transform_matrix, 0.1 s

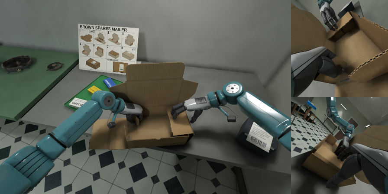R 521 -162 875, 3 34 -94, 5 94 34, 75, tips 15 -8 124, 21 81 125, 4 84 125. L 543 46 818, 5 -4 -100, -39 92 -5, 0, tips 19 -40 124, 22 -55 126, 5 -50 123. Base. Head 0 45. Camera 143 0 1379, 71 0 -70, 0 -100 0
right matrix: -0.998 0.055 0.029 0.521 0.061 0.937 0.344 -0.162 -0.008 0.345 -0.939 0.875; gripper: 0.075; thumb: 0.015 -0.008 0.124; index: 0.021 0.081 0.125; middle: 0.004 0.084 0.125
left matrix: -0.917 -0.395 0.051 0.543 -0.397 0.917 -0.036 0.046 -0.033 -0.053 -0.998 0.818; gripper: 0.000; thumb: 0.019 -0.040 0.124; index: 0.022 -0.055 0.126; middle: 0.005 -0.050 0.123
base: 0.000 0.000 0.000
head: -0.002 0.780

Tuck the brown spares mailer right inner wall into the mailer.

right matrix: -1.000 0.016 0.002 0.527 0.015 0.932 0.362 -0.158 0.004 0.362 -0.932 0.870; gripper: 0.051; thumb: 0.016 0.009 0.127; index: 0.021 0.071 0.124; middle: 0.004 0.080 0.125
left matrix: -0.919 -0.393 0.046 0.542 -0.394 0.919 -0.028 0.048 -0.031 -0.043 -0.999 0.805; thumb: 0.017 -0.050 0.120; index: 0.020 -0.046 0.122; middle: 0.004 -0.049 0.123
head: 0.000 0.780
